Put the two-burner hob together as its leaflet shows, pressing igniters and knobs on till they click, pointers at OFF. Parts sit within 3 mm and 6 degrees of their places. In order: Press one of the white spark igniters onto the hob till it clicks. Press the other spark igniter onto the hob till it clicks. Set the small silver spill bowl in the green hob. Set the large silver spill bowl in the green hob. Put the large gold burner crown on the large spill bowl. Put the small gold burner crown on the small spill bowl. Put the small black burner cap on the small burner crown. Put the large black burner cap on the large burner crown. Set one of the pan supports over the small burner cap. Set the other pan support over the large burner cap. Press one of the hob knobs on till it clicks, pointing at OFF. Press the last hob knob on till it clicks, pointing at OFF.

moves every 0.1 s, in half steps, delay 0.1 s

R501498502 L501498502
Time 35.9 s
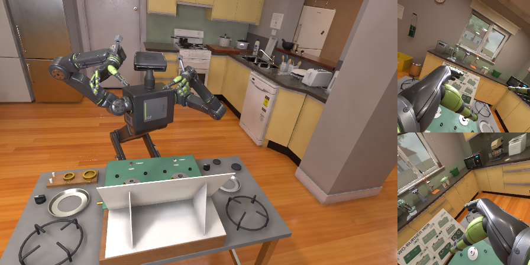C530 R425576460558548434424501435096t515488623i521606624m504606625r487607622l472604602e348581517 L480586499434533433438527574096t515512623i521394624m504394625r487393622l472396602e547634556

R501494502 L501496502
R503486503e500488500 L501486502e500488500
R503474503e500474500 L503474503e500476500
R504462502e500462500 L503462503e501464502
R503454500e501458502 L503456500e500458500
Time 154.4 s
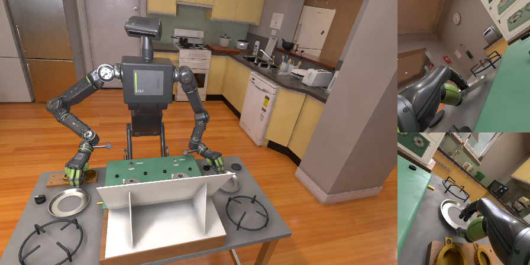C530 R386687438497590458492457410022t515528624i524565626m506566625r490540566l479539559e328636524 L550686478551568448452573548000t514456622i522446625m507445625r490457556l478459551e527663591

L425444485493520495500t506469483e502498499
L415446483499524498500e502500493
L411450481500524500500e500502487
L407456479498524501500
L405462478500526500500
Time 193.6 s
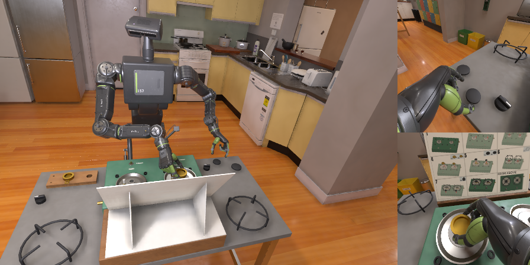C530 R499672452564577492488499401037t517510625i515578625m506545563r490543556l478542551e397647498 L554685518484577438403500526044t515494624i515413626m506456574r490460566l478461560e537637629

R496512501
R497510503
hold
Rt499515499
R497498500
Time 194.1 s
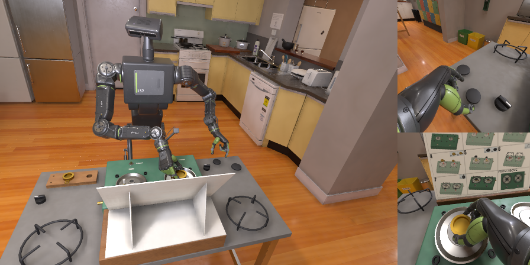C530 R499674452564577492488499401037t517510625i515578625m506545563r490543556l478542551e396648499 L554685518484577438403500526044t515494624i515413626m506456574r490460566l478461560e537637629

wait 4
R497500500t500508499i501493499
Rt500501500i500501500
Rt500498500i500502500
Rt500496500i500504500
Rt499492500i500511500m500499503r500499502l500499501
Rm500500506r500497503l501498505
Rt499499500i500506500m500500506r500499505l500499504
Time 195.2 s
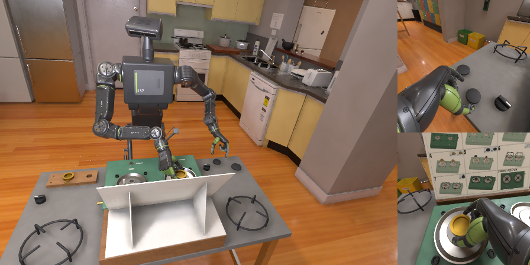C530 R498674452564577492488499401048t516503625i515587626m506544565r490542557l478541551e396648499 L554685518484577438403500526044t515494624i515413626m506456574r490460566l478461560e537637629

Rt499502500m500500506r500499503l501498504
R497488503m500499505r500500502l501499504
R490470503m500499504r500500502l501500504e492490488
R473464502498496501500t500501500i501499500r500499505
R450470500498490501500t500506500i501494500m500500499r500500503l500500501
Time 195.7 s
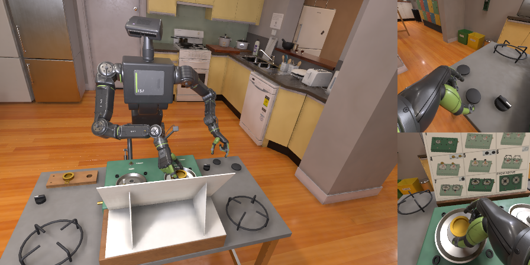C530 R497671452564577492488499401049t515503625i515590626m506543574r490541562l479539558e396648498 L554685518484577438403500526044t515494624i515413626m506456574r490460566l478461560e537637629

R425482498498482501500t500501500i500499500m500500501r500500503l500500501
R408494497500474503500t500507500i500493500m500500499r500501500l500500499e393480488
R398502494498472504500t500500499i500501500m500500501r500500501l500500501e383468492
R395504494497470503500t500499500i500501500e381460499
R397504496497470503500e386454505
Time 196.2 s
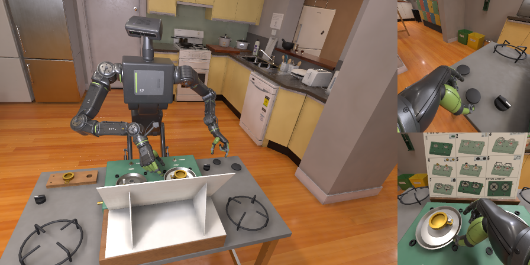C530 R475669451562579503508497400041t515508624i515585626m506543574r490541566l478539559e372643495 L554685518484577438403500526044t515494624i515413626m506456574r490460566l478461560e537637629

R397502496498470504500e393444507
R398502494498470504500e403436509
R398502494498470504500e411430512
R397500496498472504500e421426515
R397498493500472503500e432430518
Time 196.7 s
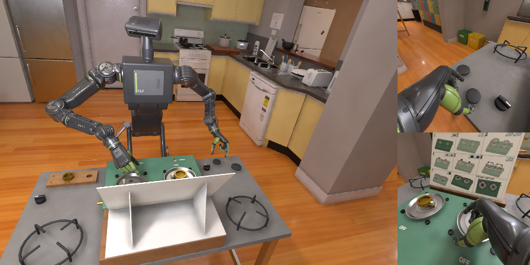C530 R447670451556581518536496407044t515506625i515587626m506543574r490540566l478539560e344628497 L554685518484577438403500526044t515494624i515413626m506456574r490460566l478461560e537637630

R397498493500472503500
R397498493498472504500
R398500494497470505500
R400502496498470504500
R402504496497470503500
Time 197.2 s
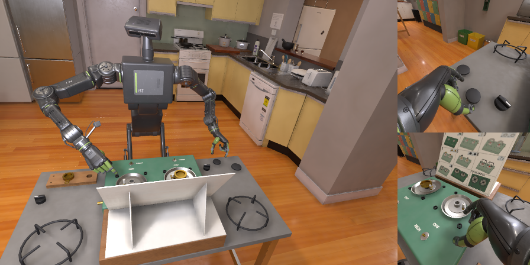C530 R418670450546583531559497419044t515506625i515587626m506543574r490540566l478539560e329614504 L554685518484577438403500526044t515494624i515413626m506456574r490460566l478461560e537637630

R402508496497470503500
R402512496498468504500
R402516496498468504500
R402522496498470504500e505502493
R402526496497470505500e509502489
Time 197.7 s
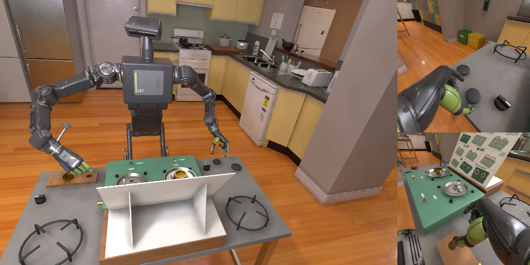C530 R391674449534585541579498439044t515506625i515587626m506543574r490540566l478539560e326615508 L554685518484577438403500526044t515494624i515413626m506456574r490460566l478461560e537637630

R407524495497472505500
R414524497498472504500
R429520497498476504500
R449514499498484504500
R470508499500490503500
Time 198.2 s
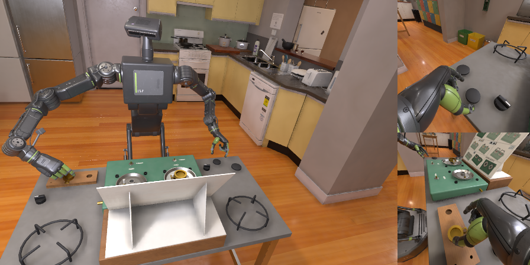C530 R367680448522586545591499459044t515506625i515587626m506543574r490540566l478539560e330617504 L554685518484577438403500526044t515494624i515413626m506456574r490460566l478461560e537637630

hold
hold
hold
hold
hold
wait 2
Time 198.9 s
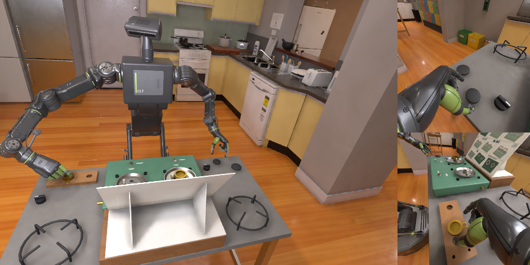C530 R365681448519587546593500462044t515506625i515587626m506543574r490540566l478539560e332618502 L554685518484577438403500526044t515494624i515413626m506456574r490460566l478461560e537637629

hold
hold
R501500502
R503500500
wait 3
R504514507498502501500
R506530513t500503500i500497500
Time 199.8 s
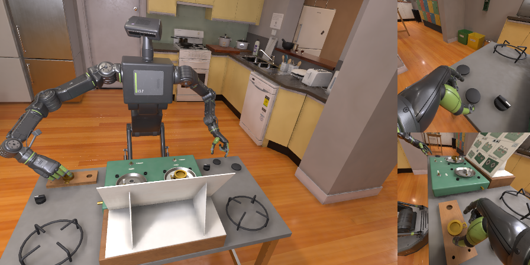C530 R365681448519587546593500462044t515506625i515587626m506543574r490540566l478539560e332618502 L554685518484577438403500526044t515494624i515413626m506456574r490460566l478461560e537637630

R507534515500502500500i500496500r500500499l501500499
R506530513500502500500t500503500i500498500r500499500
R505526512t500504500i500496500r500500499
R505522512t500501500i500501500r500500501
R505512506t500504500i500495500m500500499r500500499
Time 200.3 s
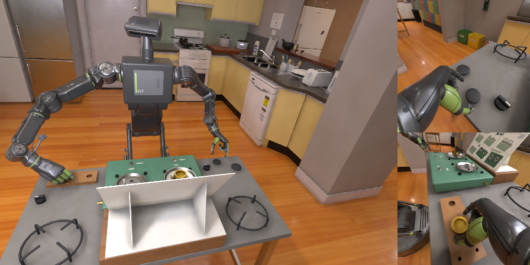C530 R367689451520587546592500461039t515509625i515583626m506543574r490540566l479539559e332621504 L554685518484577438403500526044t515494624i515413626m506456574r490460566l478461560e537637630

R502508506t499500500i500502500m500501500r500500501
Rt499504500i500496500
Ri500495500m500500501
Ri500495500
Rt499505500i500495500
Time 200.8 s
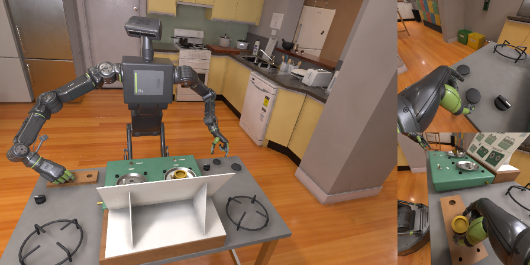C530 R367690452519587545592501461037t516510624i515579626m506544574r490540566l479539559e332621505 L554685518484577438403500526044t515494624i515413626m506456574r490460566l478461560e537637629

Ri500494500
Rt499500500i500494500
Ri499494500
Ri499493500
Ri500493499
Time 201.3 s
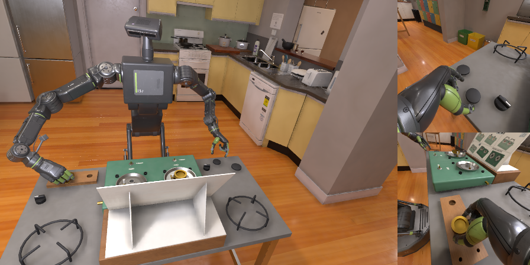C530 R367690452519587545592500461034t517510624i515572626m506544575r490540566l479539559e332621505 L554685518484577438403500526044t515494624i515413626m506456574r490460566l478461560e537637630

Ri501491499
R498508504501500502500i500496499
Rt499508500i501492498m500500499r500500499
Rt499514499i501487497m500500497r500500497l500500498
Rt499518499i502483496
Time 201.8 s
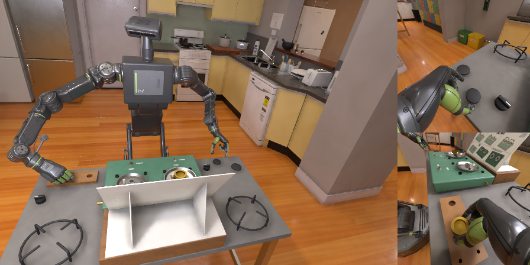C530 R368690452520587545592500460033t517509624i515569626m506544574r490540566l479539559e332621505 L554685518484577438403500526044t515494624i515413626m506456574r490460566l478461560e537637630

Rm500500497r500500497l501500497
Rt499516498i502483495m500500497r500500497
Rm500500497r500500497l501500498
Rm500500497r500500497l500500498
hold
R495498504m500500497r500500497l500500498
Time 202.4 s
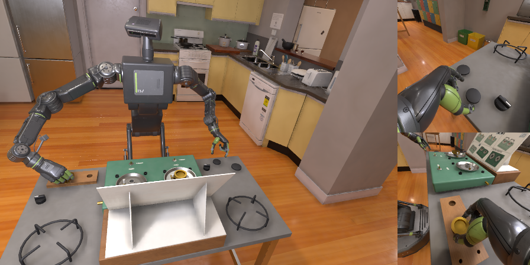C530 R368690452520587545592500460029t517512624i515568625m507544568r491540560l479539554e332621505 L554685518484577438403500526044t515494624i515413626m506456574r490460566l478461560e537637630

R495482504
R498466501t499513499i502486497m500500497r500501498l500501498
R500454500t500509499i501490498m500500497e483472504
R510452499500506500500t501508500m500501498r499501499l500501499
R526452496500518500500t501510499i502489497r499501499l500501500
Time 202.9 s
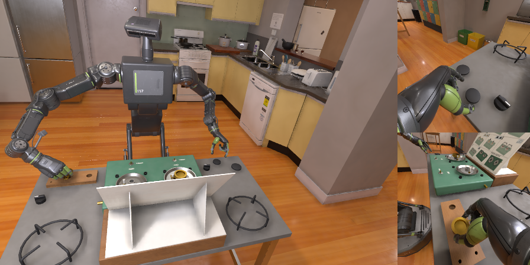C530 R367683452519587545592501460030t515511624i515568626m507544563r491541557l479540552e329618506 L554685517484577438403500526044t515494624i515413626m506456574r490460566l478461560e537637629

R542454494502530499500t501512499i502488497l500501499
R549454493502536499500t501514499i502487497r500502499
R552456493502538499500t501516498i502486496
R553458492500538500500t501517498i502484496l500501500
R556462492499538498500
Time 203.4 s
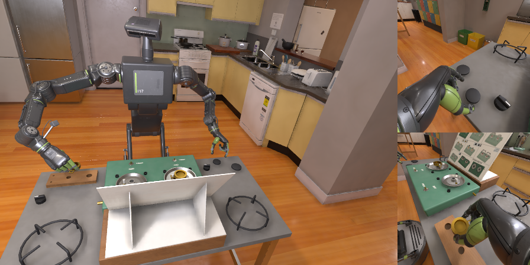C530 R380672450532587538576501435030t516511624i515567626m507545563r490543556l478541551e322611512 L554685518484577438403500526044t515494624i515413626m506456574r490460566l478461560e537637630

R558466491499538498500
R560474491502538499500
R560478491502538499500
R563484491502538499500
R566488491502538499500
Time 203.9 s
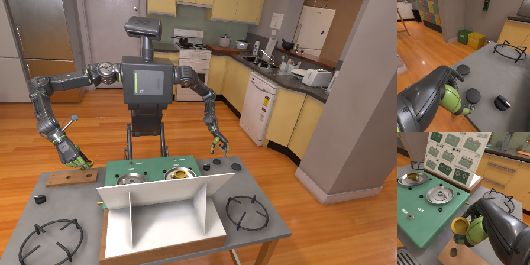C530 R396665446543587524548501412030t516511624i515567626m507545563r490543556l478542551e319606515 L554685518484577438403500526044t515494624i515413626m506456574r490460566l478461560e537638630

R569494492502538499500
R569496492500538500500
R570498490500538500500
R568498487500538500500
R568500487500538500500
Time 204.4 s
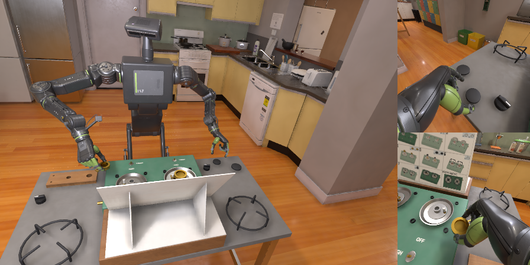C530 R415664443549587508516501401030t516511624i515567626m507545563r490543556l478542551e324610508 L554685518484577438403500526044t515494624i515413626m506456574r490460566l478461560e537638630

R566502489500540500500e558544457
R566502489500540500500t502516498
R569500489500538500500
R569502489502538499500
R568502490500538500500
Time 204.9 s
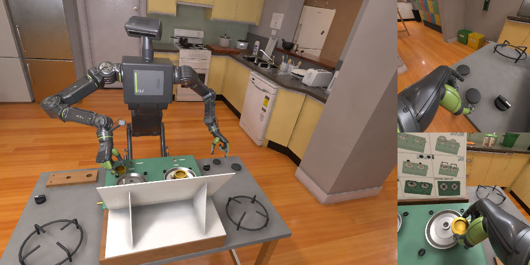C530 R434664439549587491480501402030t516511624i515567626m507545563r490543556l478542551e341623497 L554685518484577438403500526044t515494624i515413626m506456574r490460566l478461560e537637629

R553508492501530502500
R531518497500518500500
R510520499500508500500
R500512500
hold
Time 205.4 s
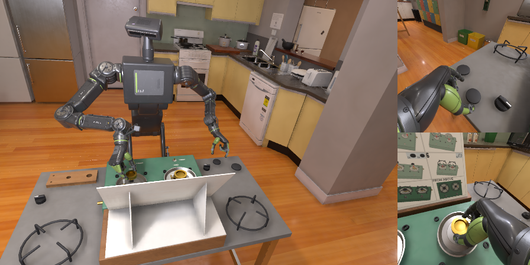C530 R443668437546587481461501408030t517511624i515567626m507545563r490543556l478542551e357631492 L554685518484577438403500526044t515494624i515413626m506456574r490460566l478461560e537637629

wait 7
R496498501
hold
hold
hold
R500502500498500501500 L495508494
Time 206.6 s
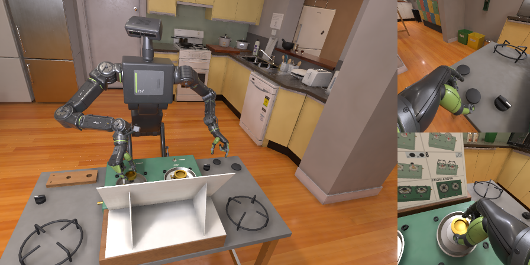C530 R443668437546587482461501408030t517511624i515567626m507545563r490543556l478542551e357632492 L554685518484577438403500526044t515494624i515413626m506456574r490460566l478461560e537637630

R502508499497502503500 L491518486
L490520482498500501500t500495500i500504500m500500499r500500499l501500499
L491520484t500497500i500503500m501500500r500499500l501500500
L492518488t500494500i500504500m500500499r500500499l500500499
L494518490t500499500i500500499m500500501r500500501l500500501
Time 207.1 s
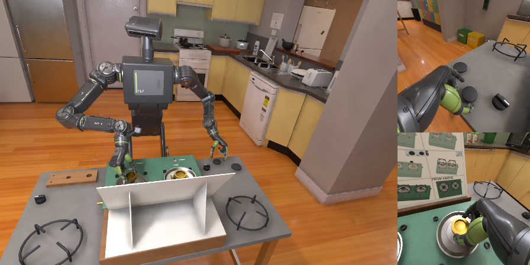C530 R443669437545587480461499408030t517511624i515567626m507545563r490543556l478542551e358632492 L552689514483576438403500526040t515491624i515416626m506456574r490460566l479461559e535642626

L495516488t500501500i500499500e501510486
L495514491t500502500e502508487
L498506494e500506494
Lr500500499l500500499e499502498
hold
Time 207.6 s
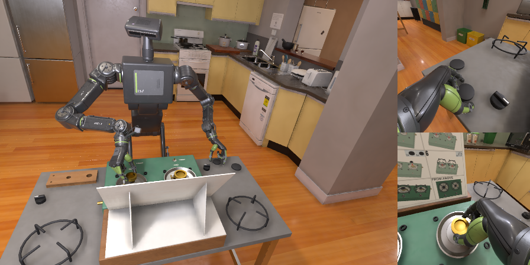C530 R443669437545587480461499408030t517511624i515567626m507545563r490543556l478542551e358632492 L552694511483576437403500526040t516491624i515415626m506456575r490460567l479461560e534645623

Lt499495500i500504500
hold
Li500504500
Lt499496500i500505500
hold
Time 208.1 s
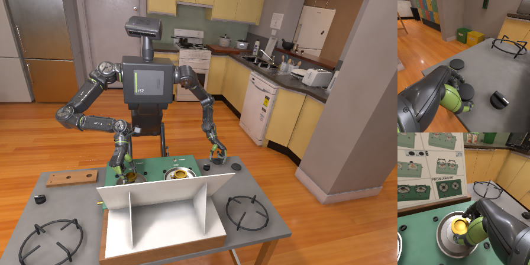C530 R443669437545587480461499408030t517511624i515567626m507545563r490543556l478542551e358632492 L551694511483576437403500526035t516487624i515419626m506456575r490460566l478461559e534645623

Rt500516498i503483495 Lt499496500i500505500
Lt499496500i500505500
Lt499496500i500505500
Lt499500500i500501500
Lt499495499i500506499m500500499
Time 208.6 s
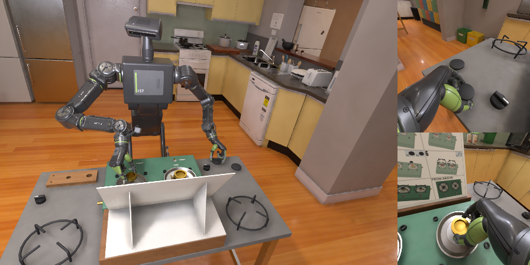C530 R443669437545587480461499408030t516511624i515567626m507545563r490543556l478542551e358632492 L551694511483576437403500526029t516484625i515425626m506456575r490460566l478461559e534645623

Lt500489499i501511498m500500497r500500497l501500498
Lt500485498i501515497
Lm500500497r500500497l501500497
Lt499484497i501515497m500500497r500500497
Lt500484497m500500497l501500498
Lm500500497r500500497l500500498
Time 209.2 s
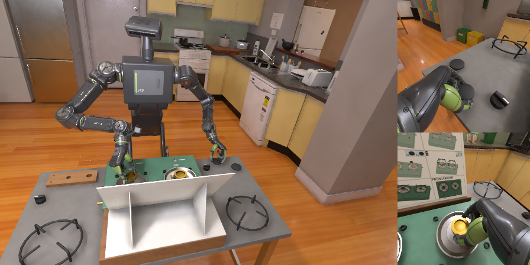C530 R443669437545587480461499408030t516511624i515567626m507545563r490543556l478542551e358632492 L551694511483576437403500526026t516483624i515426625m506456570r490460562l479461556e534645623

hold
Lm500500497r500499497l500500498
R499500498500500497500
R499504496 Lm500500497r500499498l500499498
R497504497502500499500
R500504500
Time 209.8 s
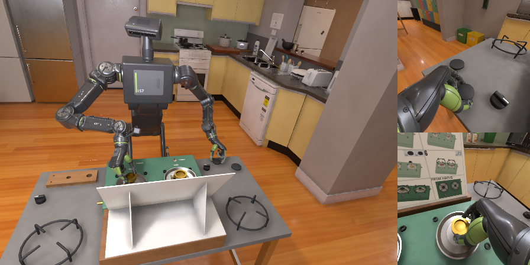C530 R443670436546587480461500408030t516511624i515567626m507545563r490543556l478542551e358633492 L551694511483576437403500526026t516482624i515426625m506456565r490459557l478460552e534645623

R500504500 Lm500499498r500499499l500499499
R498506501
hold
R497502500500500500500 Lt499485497r499499499
hold
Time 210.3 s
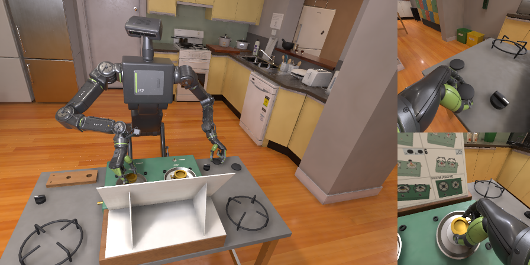C530 R443671436546587481461500408030t517511624i515567626m507545563r490543556l478542551e358633492 L551694511483576437403500526027t516482624i515426625m506455562r490458556l478459551e534645623

hold
hold
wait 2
R497492503e496490495
R497484503
R500484500
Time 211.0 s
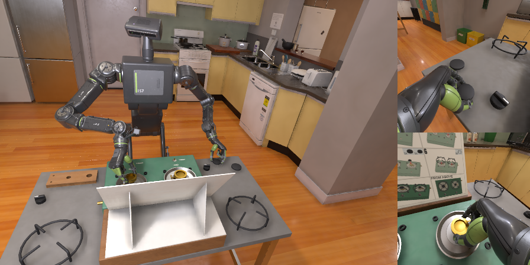C530 R443670436546587481461501408030t516511624i515567626m507545563r490543556l478542551e358632492 L551694511483576437403500526027t516483624i515426625m506455562r490458556l478459551e534645623

hold
Rt502517499
hold
hold
hold
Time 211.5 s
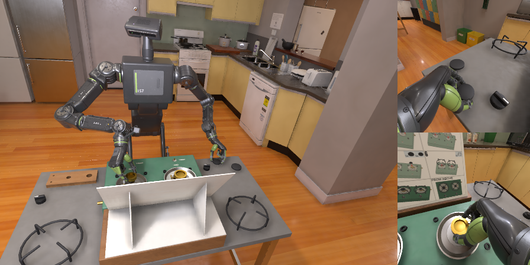C530 R443669436546587481461500408030t517511625i515567625m507545563r490543556l478542551e358631492 L551694511483576437403500526027t516483624i515426625m506455562r490458556l478459551e534645623

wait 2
R498500501500502497500
R498504501500506497500
R497506500
R497504500
R497504500
